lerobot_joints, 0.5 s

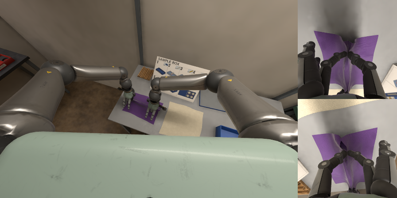R joints 68 12 -108 86 -66 -21 9, 435 -26 65, 1 0 -100, -90 44 -1, 0, tips 0 -9 145, 23 84 143, 0 8 147, -23 87 141. L joints 73 26 -112 79 -57 -9 -62, 521 163 64, 1 -2 -100, 91 -42 1, 0, tips 0 8 145, 23 -85 142, 0 -8 147, -23 -82 143. Torso joints 916. Base. Camera 121 3 824, 47 1 -88, 3 -100 0
{"right_j1.pos": 67.9, "right_j2.pos": 12.5, "right_j3.pos": -107.7, "right_j4.pos": 85.9, "right_j5.pos": -65.6, "right_j6.pos": -20.7, "right_j7.pos": 8.7, "right_grip.pos": 0, "right_thumb_x.pos": 0.0, "right_thumb_y.pos": -9.4, "right_thumb_z.pos": 145.1, "right_index_x.pos": 23.0, "right_index_y.pos": 84.4, "right_index_z.pos": 142.7, "right_middle_x.pos": 0.0, "right_middle_y.pos": 7.5, "right_middle_z.pos": 146.6, "right_ring_x.pos": -23.0, "right_ring_y.pos": 86.8, "right_ring_z.pos": 141.4, "left_j1.pos": 73.3, "left_j2.pos": 26.2, "left_j3.pos": -112.2, "left_j4.pos": 79.3, "left_j5.pos": -57.2, "left_j6.pos": -9.4, "left_j7.pos": -61.8, "left_grip.pos": 0, "left_thumb_x.pos": 0.0, "left_thumb_y.pos": 8.5, "left_thumb_z.pos": 144.7, "left_index_x.pos": 23.0, "left_index_y.pos": -85.4, "left_index_z.pos": 141.9, "left_middle_x.pos": 0.0, "left_middle_y.pos": -8.2, "left_middle_z.pos": 146.6, "left_ring_x.pos": -23.0, "left_ring_y.pos": -82.0, "left_ring_z.pos": 143.3, "t1.pos": 916.2, "forward.pos": 0.0, "left.pos": 0.0, "turn_left.pos": 0.0}

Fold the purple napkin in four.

{"right_j1.pos": 79.9, "right_j2.pos": 16.5, "right_j3.pos": -106.0, "right_j4.pos": 91.2, "right_j5.pos": -71.3, "right_j6.pos": -10.8, "right_j7.pos": 10.6, "right_grip.pos": 0, "right_thumb_x.pos": 0.0, "right_thumb_y.pos": 7.6, "right_thumb_z.pos": 137.1, "right_index_x.pos": 23.0, "right_index_y.pos": 78.6, "right_index_z.pos": 144.4, "right_middle_x.pos": 0.0, "right_middle_y.pos": -17.7, "right_middle_z.pos": 133.1, "right_ring_x.pos": -23.0, "right_ring_y.pos": 86.5, "right_ring_z.pos": 141.6, "left_j1.pos": 82.9, "left_j2.pos": 22.9, "left_j3.pos": -109.2, "left_j4.pos": 78.1, "left_j5.pos": -66.2, "left_j6.pos": -1.9, "left_j7.pos": -59.2, "left_grip.pos": 0, "left_thumb_x.pos": 0.0, "left_thumb_y.pos": -6.3, "left_thumb_z.pos": 137.6, "left_index_x.pos": 23.0, "left_index_y.pos": -81.3, "left_index_z.pos": 144.1, "left_middle_x.pos": 0.0, "left_middle_y.pos": 16.6, "left_middle_z.pos": 133.6, "left_ring_x.pos": -23.0, "left_ring_y.pos": -77.5, "left_ring_z.pos": 145.5, "t1.pos": 916.4, "forward.pos": 0.0, "left.pos": -0.1, "turn_left.pos": 0.0}
